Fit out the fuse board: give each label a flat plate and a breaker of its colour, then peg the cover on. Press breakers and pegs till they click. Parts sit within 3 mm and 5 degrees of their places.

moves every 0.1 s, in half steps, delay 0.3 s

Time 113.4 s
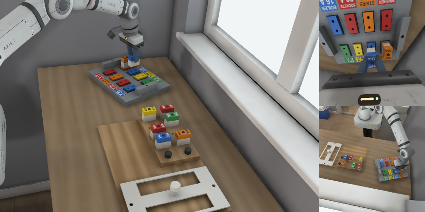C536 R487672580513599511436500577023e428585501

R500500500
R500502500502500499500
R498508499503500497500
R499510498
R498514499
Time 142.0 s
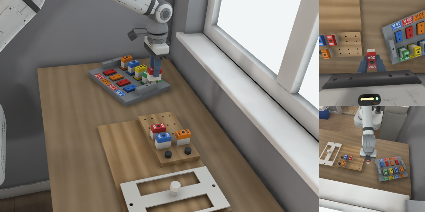C536 R506651519500600500460500591023e436557469

R433508582500488500500
R433510584500488500500
R433510584500488500500
R434508585502488501500
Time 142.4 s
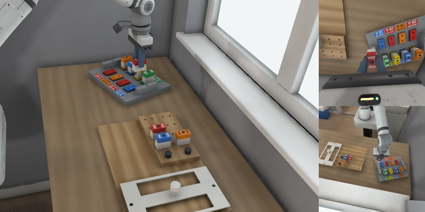C536 R492653537500600500452500588023e430558478

R435508583502490501500
R435510583500490500500
R436520579500488500500
R442536572502488501500
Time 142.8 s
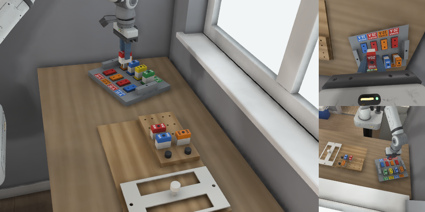C536 R477655555500600500444500583023e424562488

R462554549502492501500
R479566527
R493556510
R497536503
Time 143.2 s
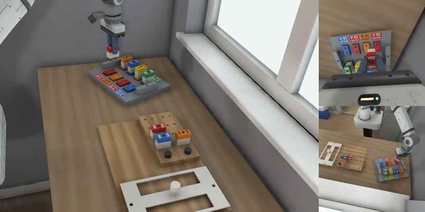C536 R464660572500600500438500578023e418569497

R498516499
R498506499
R500500500
hold
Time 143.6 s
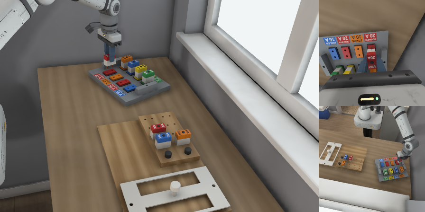C536 R461671576500600500437500577023e419575502

hold
hold
R501504498
R499510498501500498500
R499514498
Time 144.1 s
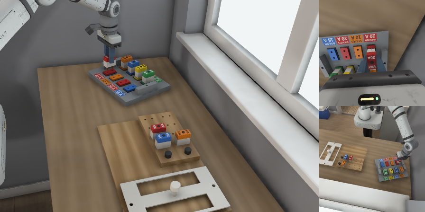C536 R461672576500600500437500577023e419575502

R498514499
R501520498
R501526498
R500532500
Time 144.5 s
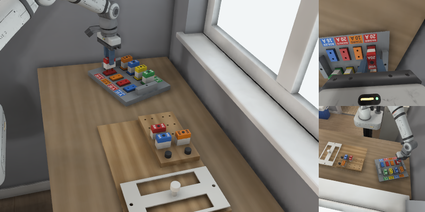C536 R461675575501600501437500577023e419576502

R500536500
R500536500
R500542500
hold
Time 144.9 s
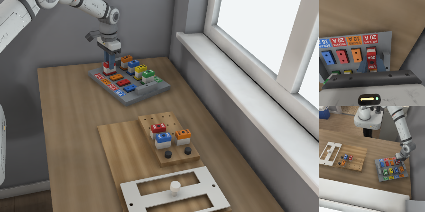C536 R461679575501600501437500577023e419578503

R500540500
R500526500
R500510500
R500502500
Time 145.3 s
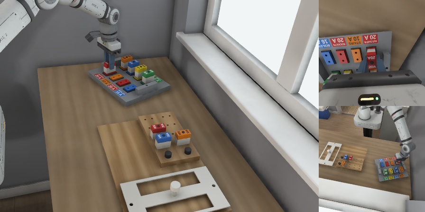C536 R461679575501600501437500577023e420579504

R500498500
R500496500
R500494500
hold
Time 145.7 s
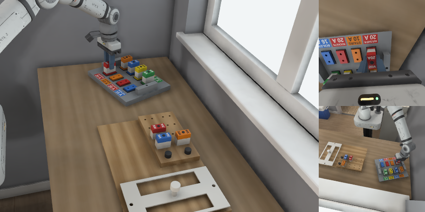C536 R461679575501600501437500577023e419578503

hold
R500494500500500500512
hold
hold
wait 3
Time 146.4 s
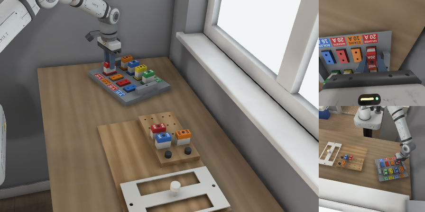C536 R461679576501600501437500577032e419578503

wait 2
R498488499
R498472499
R501446498
R504426495
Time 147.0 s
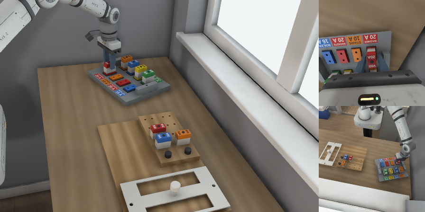C536 R461679575501600501437500577035e419578503

R508406486
R514402473
R528410456498502499500
R540428439498506499500
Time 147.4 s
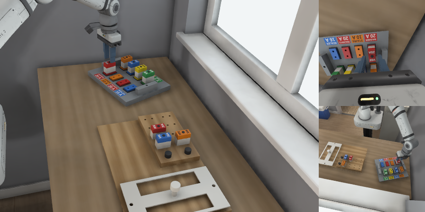C536 R461668575501600501437500577035e418572500

R549452423499508502500
R556474413499510502500
R559496409500510500500
R558510411500510500500
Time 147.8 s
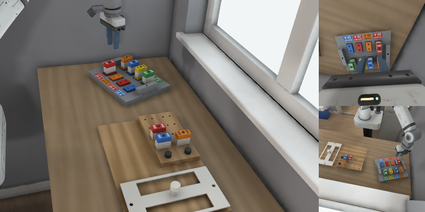C536 R467649566501600501438500579035e418562492

R557516411498510499500
R559518409498508499500
R559520409500508500500
R557520409500508500500
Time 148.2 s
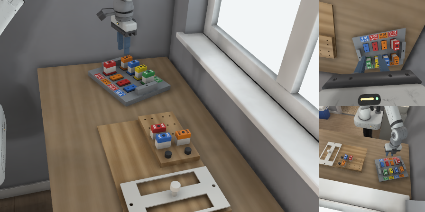C536 R479647547501600501444499583035e422555481

R557518411498508499500
R558518411498508499500
R558518411500508500500
R557518409500510500500
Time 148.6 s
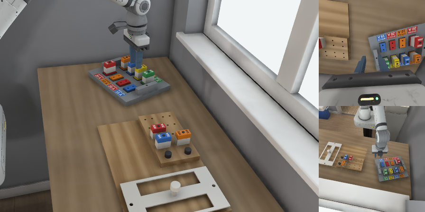C536 R492651528501600501449500586035e428553472

R557518411500510500500
R557518411498508499500
R558520411498508499500
R559518409500508500500
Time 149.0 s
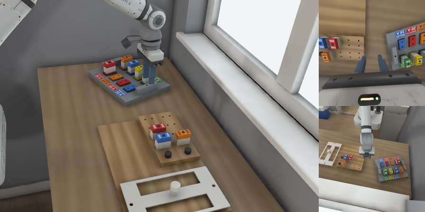C536 R504655509500600501455500589035e435553464

R559518409500508500500
R557518411498508499500
R556518413498508499500
R553520416500508500500
